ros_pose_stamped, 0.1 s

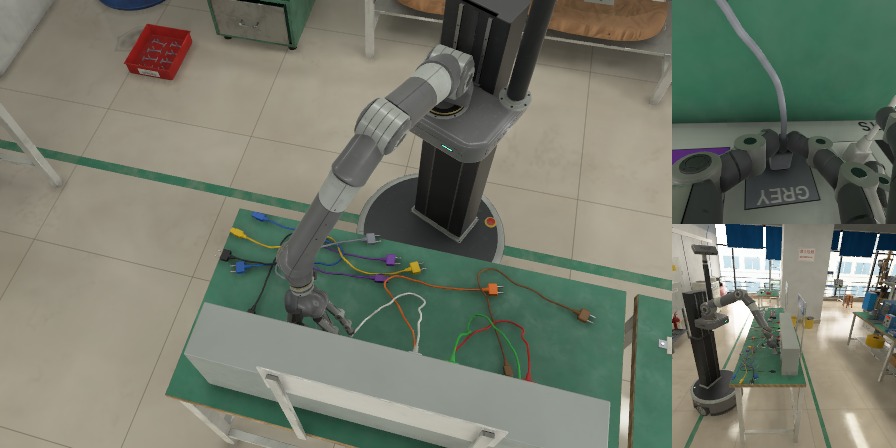R 750 88 861, 23 32 -92, -48 86 18, 3, tips 0 -16 174, 30 94 176, 0 11 178, -30 96 176. Base. Camera 1091 555 2471, -35 -35 -87, -64 77 -5
pose: {position: {x: 0.7500, y: 0.0884, z: 0.8614}, orientation: {x: -0.234, y: 0.951, z: 0.131, w: 0.151}}
gripper: {position: 0.0033}
thumb: {thumb_x: 0.0000, thumb_y: -0.0157, thumb_z: 0.1740}
index: {index_x: 0.0303, index_y: 0.0945, index_z: 0.1761}
middle: {middle_x: 0.0000, middle_y: 0.0108, middle_z: 0.1778}
ring: {ring_x: -0.0303, ring_y: 0.0958, ring_z: 0.1762}
base: {forward: 0.0000, left: 0.0000, turn_left: 0.000}

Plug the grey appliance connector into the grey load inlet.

pose: {position: {x: 0.7700, y: 0.1048, z: 0.8651}, orientation: {x: -0.236, y: 0.949, z: 0.133, w: 0.163}}
gripper: {position: 0.0000}
thumb: {thumb_x: 0.0000, thumb_y: 0.0179, thumb_z: 0.1550}
index: {index_x: 0.0303, index_y: 0.0943, index_z: 0.1760}
middle: {middle_x: 0.0000, middle_y: -0.0412, middle_z: 0.1388}
ring: {ring_x: -0.0303, ring_y: 0.0963, ring_z: 0.1759}
